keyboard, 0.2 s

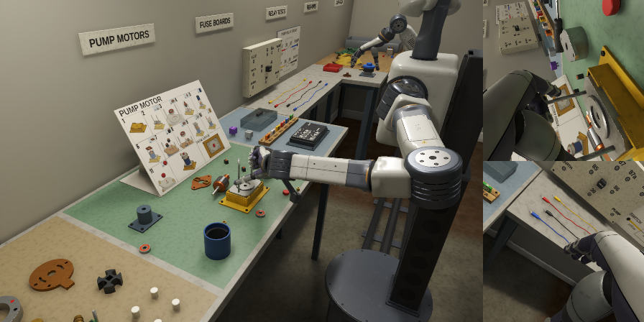R 592 352 1600, 0 100 0, -86 0 51, 96, tips 15 -12 123, 21 106 124, 4 106 125, -13 107 122, -28 104 102. L 19 520 879, -74 55 39, -46 0 -89, 71, tips 15 13 123, 16 -103 125, 6 -44 74, -10 -40 66, -22 -39 60. Camera 608, 0 48 88, 100 0 0

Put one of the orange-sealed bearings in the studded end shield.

L> d18 r10 s10
